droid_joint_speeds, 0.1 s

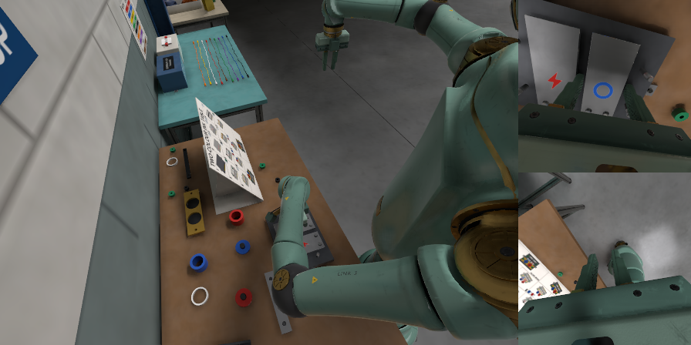R joints 90 72 -83 80 128 -117 106, 442 -523 321, 0 0 -100, -87 -50 0, 23. L joints 51 17 -86 88 81 -97 145, 368 41 33, -1 0 -100, 68 -74 0, 66. Torso joints 485. Base. Camera 227 429 806, 35 -55 -76, -89 -44 -10

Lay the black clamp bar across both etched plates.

[0.00, 0.00, 0.00, 0.00, 0.00, 0.00, 0.00, 0.79, 0.06, 0.05, 0.01, 0.14, 0.10, -0.11, 0.11, 0.40, 0.000, 0.000, 0.000, 0.00]
